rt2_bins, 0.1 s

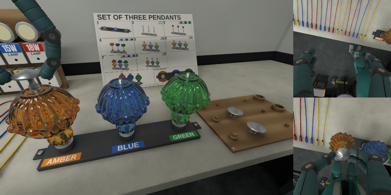R 406 86 183, 0 0 -100, 19 -98 0, 32, tips 0 -25 145, 12 24 146, -12 25 147. L 335 372 292, 0 0 -100, 7 -100 0, 126, tips 0 75 145, 12 -74 147, -12 -74 147. Base. Head -18 32. Camera 193 -27 242, 80 -26 -53, -31 -95 0

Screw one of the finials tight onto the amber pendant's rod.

0 128 128 128 128 128 153 174 128 127 128 128 129 128 128 129 128 128 128 128 128 128 128 0 128 128 128 128 128 128 128 128 128 128 128 128 128 128
